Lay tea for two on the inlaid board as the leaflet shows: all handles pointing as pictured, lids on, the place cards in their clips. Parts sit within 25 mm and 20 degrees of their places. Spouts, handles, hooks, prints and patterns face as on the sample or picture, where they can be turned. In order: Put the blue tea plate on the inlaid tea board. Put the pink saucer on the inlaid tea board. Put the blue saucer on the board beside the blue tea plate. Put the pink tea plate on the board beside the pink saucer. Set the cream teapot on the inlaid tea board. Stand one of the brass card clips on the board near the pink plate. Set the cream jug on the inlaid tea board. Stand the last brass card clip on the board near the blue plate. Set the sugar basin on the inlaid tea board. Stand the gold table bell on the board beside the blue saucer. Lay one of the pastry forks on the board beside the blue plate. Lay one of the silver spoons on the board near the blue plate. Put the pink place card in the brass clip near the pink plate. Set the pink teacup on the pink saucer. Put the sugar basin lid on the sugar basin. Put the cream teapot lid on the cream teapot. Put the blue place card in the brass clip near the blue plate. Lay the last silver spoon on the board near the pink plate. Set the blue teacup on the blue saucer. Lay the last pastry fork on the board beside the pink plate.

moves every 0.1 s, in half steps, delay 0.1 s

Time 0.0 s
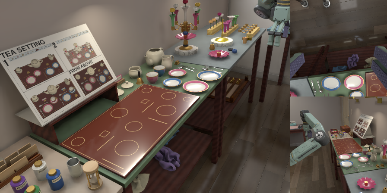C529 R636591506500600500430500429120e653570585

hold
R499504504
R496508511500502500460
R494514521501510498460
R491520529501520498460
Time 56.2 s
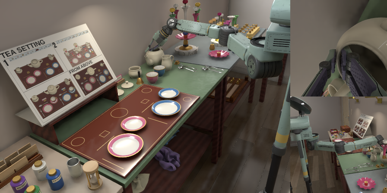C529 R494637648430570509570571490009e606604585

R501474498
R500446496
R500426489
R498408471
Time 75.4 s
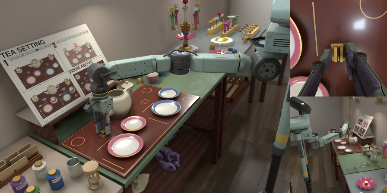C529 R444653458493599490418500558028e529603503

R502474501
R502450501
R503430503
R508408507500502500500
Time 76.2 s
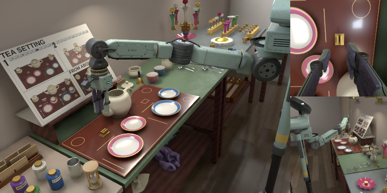C529 R447626461493599491419500559036e531590502

R573444561501504498534e523480607
R577466573501504496500e531492613
R578478582501504496500e539498614
R572484590501504496500
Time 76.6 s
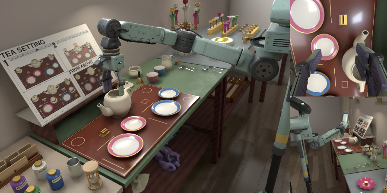C529 R461613473493599492421499561071e537584523

R563486593501504496500
R558486600501504496500e557486586
R552484604501504496500e564476578
R547486604501504496500e563482570
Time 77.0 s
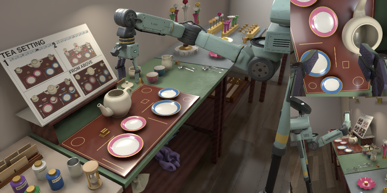C529 R475610493494600494423499564078e548583544

R546486604501504496500
R545486605501504496500
R542484607501504498500
R540484606501504498500
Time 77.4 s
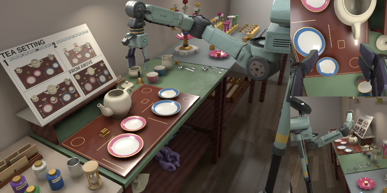C529 R485606515495600495425500566078e561580558

R541484604501504496500e560486538
R539484603e565474532
R538484607503504499500
R537484609503504499500
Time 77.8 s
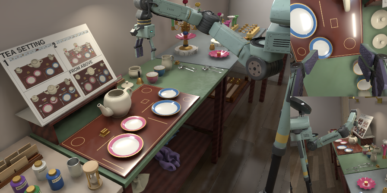C529 R494603537496600495427500568078e575578567

R536486606503504497500
R535486608503504497500
R536484606503504499500
R536488606501504498500
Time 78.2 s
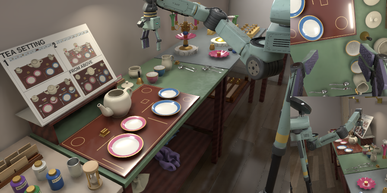C529 R502600560497600497429500570078e585577572

R536492606501504498500
R537498609503504499500
R537502609503506499500
R536510606503506497500
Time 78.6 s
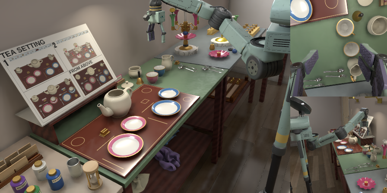C529 R510598583498600497431500572078e591577574

R535522604
R534536599503504499500
R532550594503504499500
R526568581503504499500
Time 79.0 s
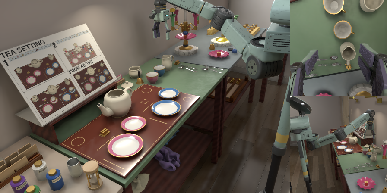C529 R517602605499600498433501575078e594579576

R522584564
R514590542503502499500e528530517
R508584524e525524514
R503562510
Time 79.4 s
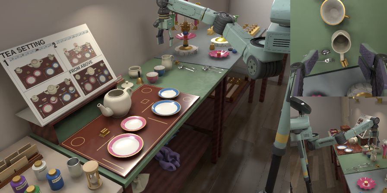C529 R522619619500600499435501576078e598586580

R501538503
R500516500
hold
R500500500
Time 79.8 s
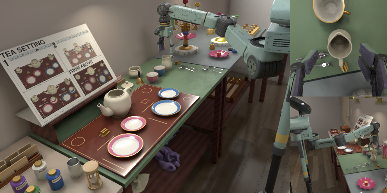C529 R523628620500600500435501576078e601590582

hold
R498502499
R498506499
R498512499500496500500
R497522501500492500500
R497530501502490501500
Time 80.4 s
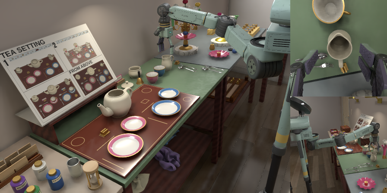C529 R522629620500600500434501575078e601590582

R497534501502492501500
R500536500500494500500
R500532500
R500528500500498500500
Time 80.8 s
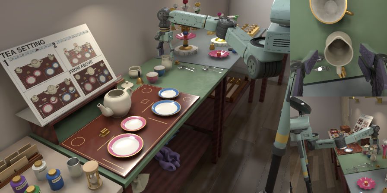C529 R522636620500600500430500571078e602594583

R500522500
R500516500
hold
hold
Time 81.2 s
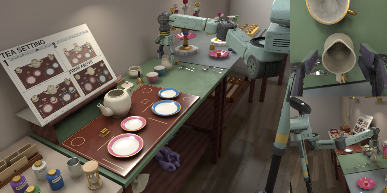C529 R522641620500600500429500571078e603596583

R500500500500500500469
hold
R500500500
hold
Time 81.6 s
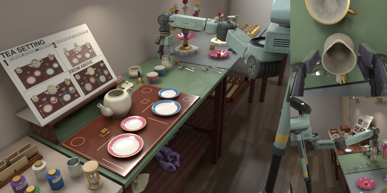C529 R522642620500600500429500571072e603596584

hold
hold
hold
hold
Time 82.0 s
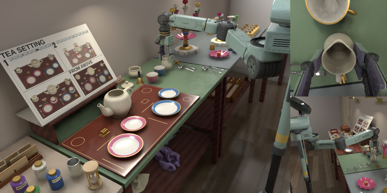C529 R522641620500600500429500571056e603596584

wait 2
R500488500
R500476500
R499452497
R498432493500498500500
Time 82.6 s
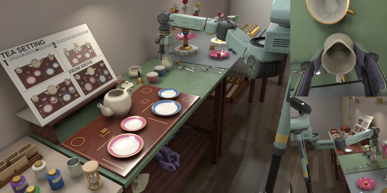C529 R522639621500600500429500571056e602595583

R492414482500496500500
R485404466500494500500
R474416445500494500500
R466436427500494500500
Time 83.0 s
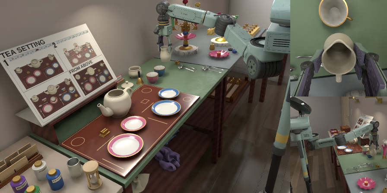C529 R520623617500600500428500569056e599587580

R457458412500494500500
R455478405500494500500
R454498403500494500500
R455508401500494500500
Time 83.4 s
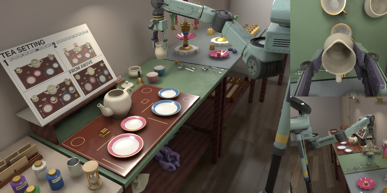C529 R512613599500600500425500566056e595582577

R456516404
R456520404498494499500
R455524405498494499500
R454526403500494500500
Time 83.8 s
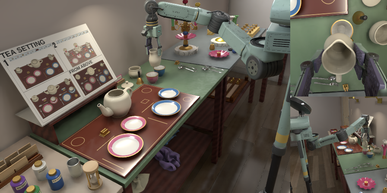C529 R502617579501600500422500563056e588582576

R455530405500494500500
R457534406500494500500
R464536422500496500500
R471538437499496502500
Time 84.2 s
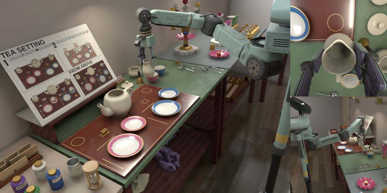C529 R493623558501600501420500559056e579584572

R483532461
R492524482
R498512495
hold
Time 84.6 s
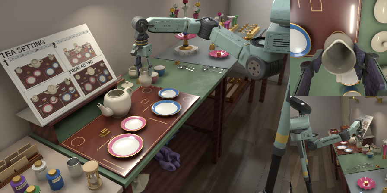C529 R488631549500600501418500558056e574587571

hold
hold
hold
R502504501
R503514499
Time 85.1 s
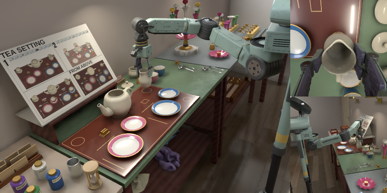C529 R488631549500600500418500558056e574588571

R503524499
R500528500
R500524500
R500516500
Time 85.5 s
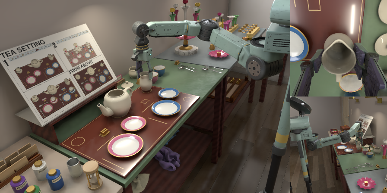C529 R489637549500600500419500558056e575590572

R502508501
R502504501500500500517
R500500500
hold
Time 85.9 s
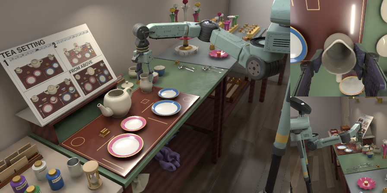C529 R489639549500600500419500558058e575591572

hold
hold
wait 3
R501488498
R501476498
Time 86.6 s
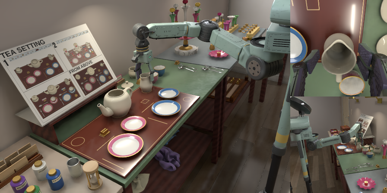C529 R489639549500600500419500558073e575591572

R500458500
R500448504
R510450519
R522462537500498500460
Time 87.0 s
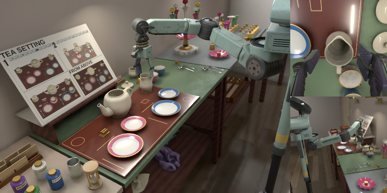C529 R489631549500600500419500558073e575587571

R537478566
R546490586
R551498595500498500500
R553504596
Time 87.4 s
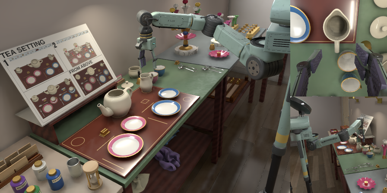C529 R496625561500600500418500557061e583585574

R553510596501496498500
R557512597
R555514596500496500500e548520521
R555514596e549516517
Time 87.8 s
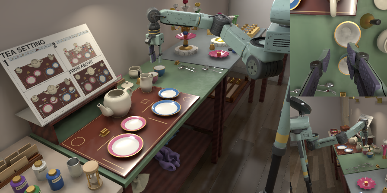C529 R507627582500600500417500555033e595587579

R553516596500498500500e546494509
R554516598e541488505
R554516594500496500500
R553518596
